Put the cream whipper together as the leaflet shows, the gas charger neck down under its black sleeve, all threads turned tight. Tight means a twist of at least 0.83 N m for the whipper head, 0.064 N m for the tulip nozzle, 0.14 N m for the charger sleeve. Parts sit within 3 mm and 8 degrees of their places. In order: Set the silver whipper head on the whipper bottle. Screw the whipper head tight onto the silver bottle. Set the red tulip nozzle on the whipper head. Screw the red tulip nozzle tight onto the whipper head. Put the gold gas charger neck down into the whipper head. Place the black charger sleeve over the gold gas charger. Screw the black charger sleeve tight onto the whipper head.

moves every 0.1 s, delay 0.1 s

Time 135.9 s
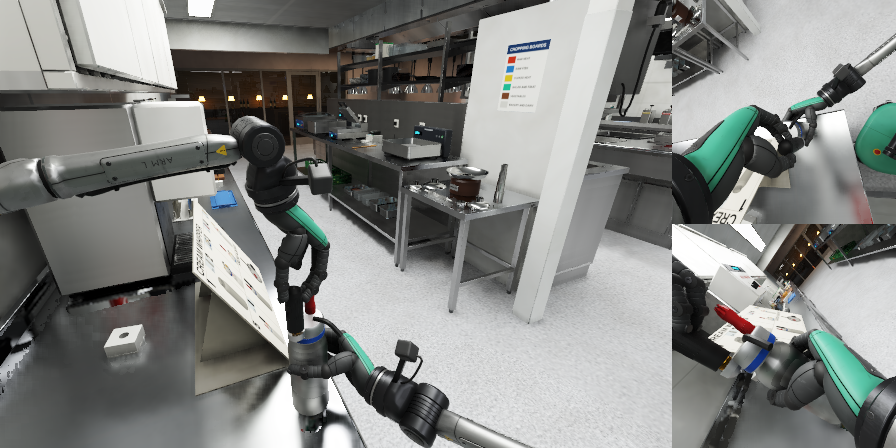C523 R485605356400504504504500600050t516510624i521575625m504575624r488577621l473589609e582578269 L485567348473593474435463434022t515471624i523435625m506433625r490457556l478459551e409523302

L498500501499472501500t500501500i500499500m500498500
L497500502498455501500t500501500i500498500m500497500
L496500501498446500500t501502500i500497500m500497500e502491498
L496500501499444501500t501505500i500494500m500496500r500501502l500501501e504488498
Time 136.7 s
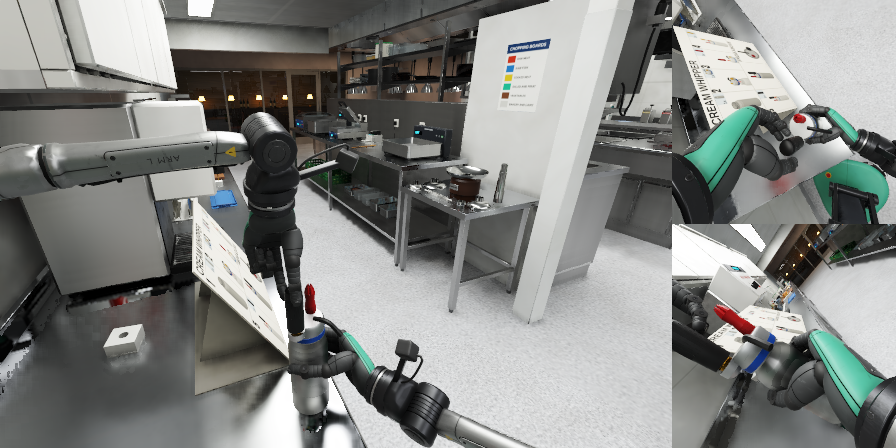C523 R485605356400504504504500600050t515510624i521575625m504575624r488577621l473589609e582577269 L484567348517592466542462418035t515478625i524428625m507428625r490458558l478460552e411518302

L498500497499444501500i500501500
L499499497499445501500r500501504l501501504
L499500496499445501500r500500502
L500500496499445501500e511494503
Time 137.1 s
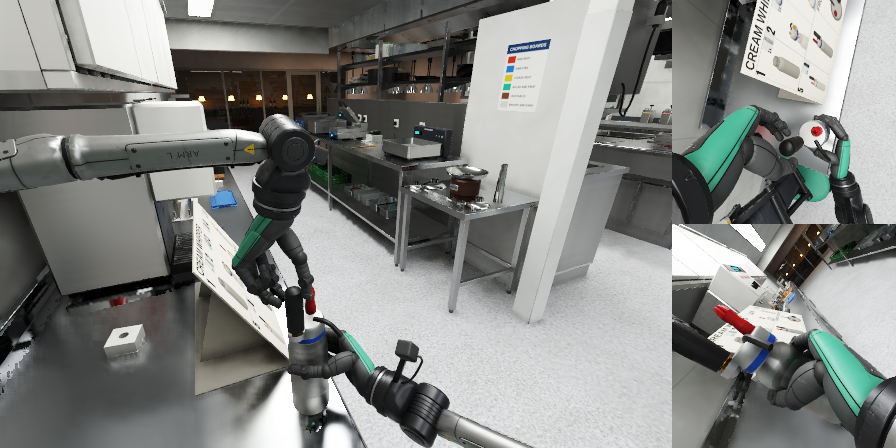C523 R485605356400504504504500600050t515510624i521575625m504575624r488577621l473589609e582577269 L484567348538592494591461485035t515478625i524428626m507428625r490460565l479461559e417515304

L501500497500445501500e510494502
L501499497500444501500
L502499497499444500500
L502499498499445500500e506496501
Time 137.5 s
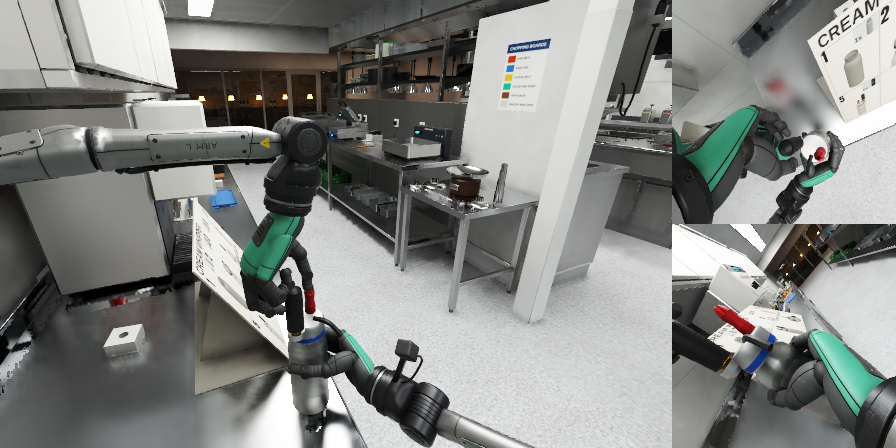C523 R485605356400504504504500600050t515510624i521575625m504575624r488577621l473589609e582577269 L484567348532592522578461549035t515478625i524428626m507428625r490460566l479461559e420513304

L503500498499445501500
L504499498499448501500
L502500499499468500500
L500500500499489500500
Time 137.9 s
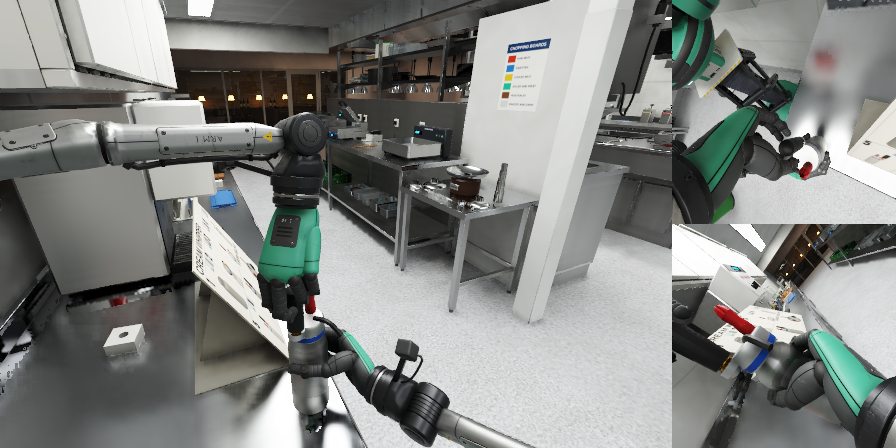C523 R485605356400504504504500600050t515510624i521575625m504575624r488577621l473589609e582577269 L485567347506592538517461591035t515478625i524428626m507428625r490460566l479461559e422512305

hold
hold
L500499500500502499500t500496500i500504500m500503500
L500500500500504500500t500494500i500506500m500505500
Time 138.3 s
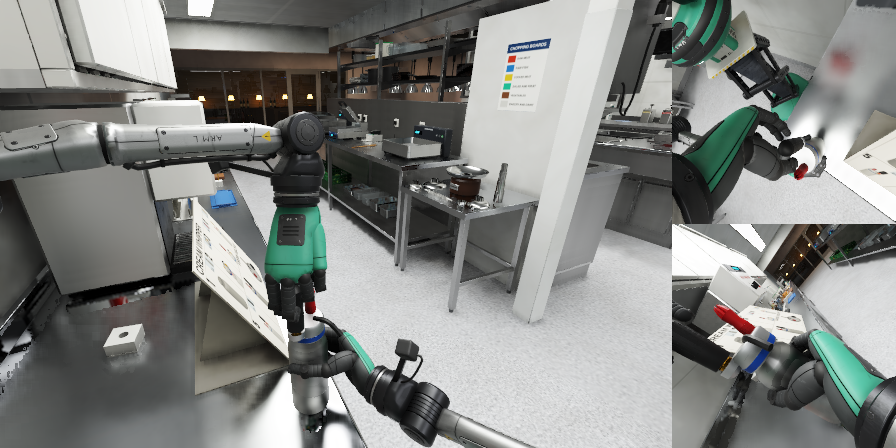C523 R485605356400504504504500600050t515510624i521575625m504575624r488577621l473589609e582577269 L485567347502593538508462592035t515478625i524428626m507428625r490460566l479461559e422512305

L499500500500506500500t500494500i500506500m500505500
L499500500500510500500t500495500i500504500m500505500
L499500500500519500500t500493498i499504499m500503499r500500499
L498500500501529500500t500488497i499505498m500504498r500500497l500500498e501498500
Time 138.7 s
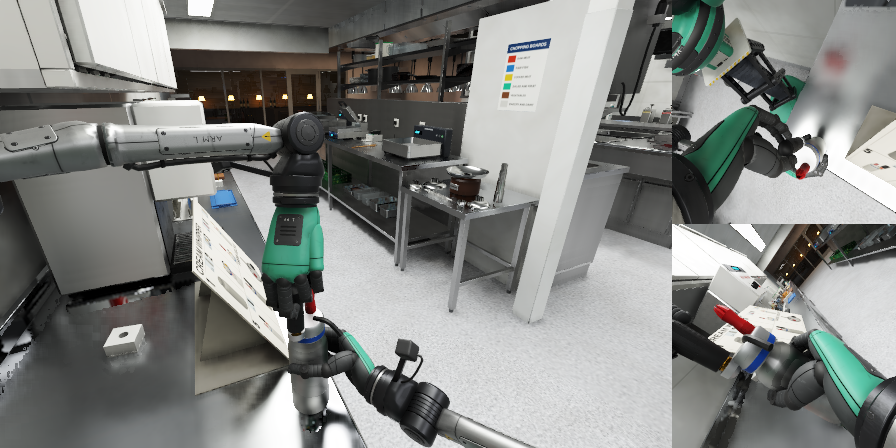C523 R485605356400504504504500600050t515510624i521575625m504575624r488577621l473589609e582577269 L485567347506593537517462591024t516473625i524434626m507433625r490460566l479461559e422513305

L497500501501539500500t500490497m500503498l501500497
L497500501500547500500t499488497i499506498m500505498r500500497
L498500502500551500500t499487497i499507499m499507498r500500497l501499497
L498500503500552500500t500484495i499508498m499508497r500500497e495501498
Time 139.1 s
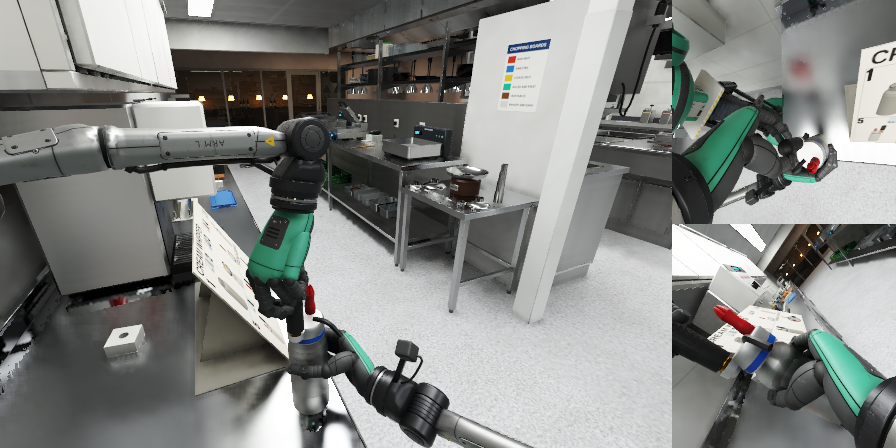C523 R485605356400504504504500600050t515510624i521575625m504575624r488577621l473589609e582578269 L484568348527593525569463562022t516472624i524435625m507433625r490460563l479461556e421514305

L499500503500551500500r500500497l500500498
L500500502501551499500t500485496i499507498m500507498r500500497l500500498
L500500503501552499500t500487496i499506498m500506498l500500498e489502495
L500500503500552500500t500487497r500499497l500499498
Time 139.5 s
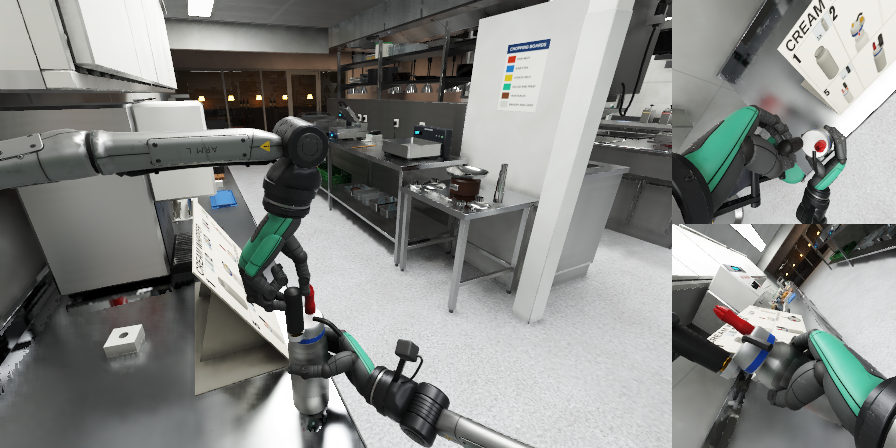C523 R485605356400504504504500600050t515510624i521575625m504575624r488577621l473589609e582577269 L484568348537593502593463505022t516472624i524436625m506434625r491460559l479461554e418515304

L501500502500551500500t499488497i500505499
L502500502500551499500l500499499
L503500502501552499500m500505499r499499499l500499499e488505495
L503500502501552499500t499489497
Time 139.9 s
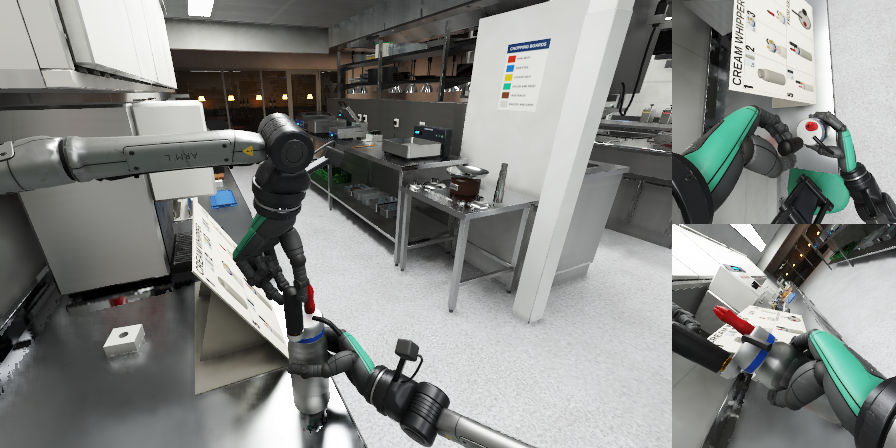C523 R485605356400504504504500600050t515510624i521575625m504575624r488577621l473589609e582577269 L484567348527593475570463438022t516472624i524436625m506434625r491459557l479459552e414516303

L503500501500551499500t499490498r499499499l500499499
L503500500500551499500t499491498i499504499m500504499r500498499
L504500500500551499500e494505498
L503500499500552499500t499492498i499503499m500503499r500499500
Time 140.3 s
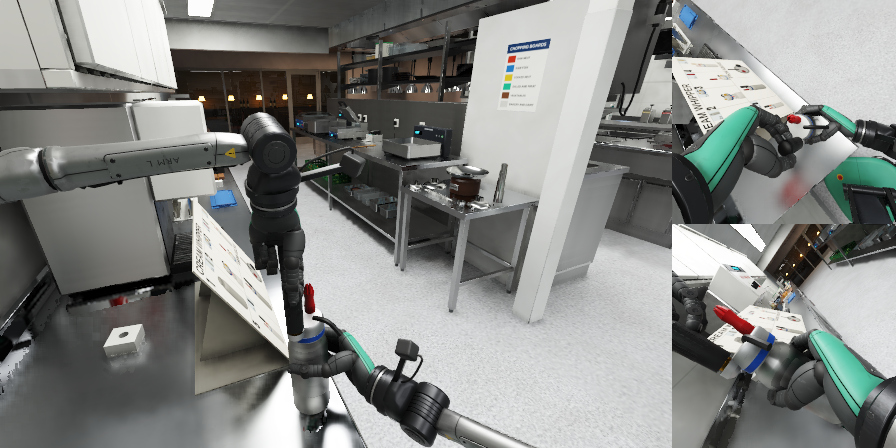C523 R485605356400504504504500600050t515510624i521575625m504575624r488577621l473589609e582577269 L485567349501593463507463407022t515472625i524436625m506434625r490458556l478458551e410520302

L503500498500552499500t499493498r500500501l500501501
L502500498500548499500r500501502l501501502
L501500499500529499500t499494498i500503499r500501502
L500500500500510500500t499492498
